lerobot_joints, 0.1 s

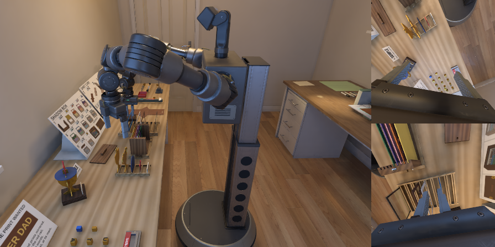R joints 103 19 -124 88 -61 14 -115, 574 -197 160, 0 1 -100, 100 6 0, 22. L joints 130 41 -124 112 -74 25 -153, 484 321 339, 0 0 -100, -77 63 0, 110. Torso joints 755. Base. Camera 187 1109 793, 2 -88 -47, -100 -3 1
{"right_j1.pos": 103.1, "right_j2.pos": 19.1, "right_j3.pos": -123.8, "right_j4.pos": 87.9, "right_j5.pos": -60.8, "right_j6.pos": 13.6, "right_j7.pos": -115.0, "right_grip.pos": 20, "left_j1.pos": 130.1, "left_j2.pos": 40.7, "left_j3.pos": -123.6, "left_j4.pos": 112.0, "left_j5.pos": -74.3, "left_j6.pos": 25.2, "left_j7.pos": -153.4, "left_grip.pos": 100, "t1.pos": 754.8, "forward.pos": 0.0, "left.pos": 0.0, "turn_left.pos": 0.0}

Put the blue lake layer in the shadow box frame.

{"right_j1.pos": 102.6, "right_j2.pos": 20.5, "right_j3.pos": -125.9, "right_j4.pos": 83.2, "right_j5.pos": -60.2, "right_j6.pos": 15.3, "right_j7.pos": -120.7, "right_grip.pos": 20, "left_j1.pos": 130.1, "left_j2.pos": 40.7, "left_j3.pos": -123.6, "left_j4.pos": 111.9, "left_j5.pos": -74.3, "left_j6.pos": 25.2, "left_j7.pos": -153.5, "left_grip.pos": 100, "t1.pos": 754.8, "forward.pos": 0.2, "left.pos": 0.0, "turn_left.pos": 0.0}
